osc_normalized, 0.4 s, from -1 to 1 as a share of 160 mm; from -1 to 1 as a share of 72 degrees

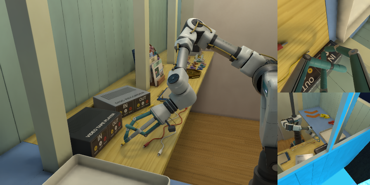R 565 207 63, 68 45 -58, 48 31 82, 33, tips 0 52 156, 7 4 199, -7 4 199. Camera 237 888 553, 35 -87 -36, -93 -36 -3

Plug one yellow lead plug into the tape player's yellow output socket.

[0.139, -0.246, -0.057, 0.006, -0.001, -0.212, 0.62, 0.000, 0.000, 0.000, 0.000, 0.000, 0.000, 0.000, 0.000, 0.000]
